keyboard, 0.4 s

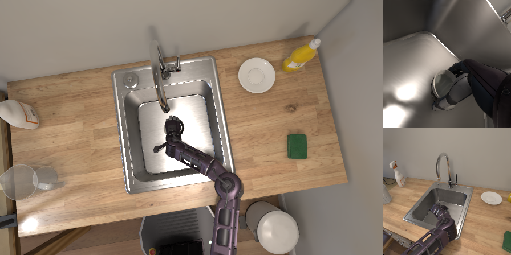R -96 1132 128, 1 100 0, -17 0 99, 75, tips 13 -4 105, 18 83 105, 3 84 105, -10 84 102, -24 85 87. Camera 1890, 0 99 12, 100 0 0

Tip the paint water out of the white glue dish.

> x14 thumb 0 4 0 index 0 -4 0 middle 0 -7 0 ring 0 -6 0 little 1 -9 4
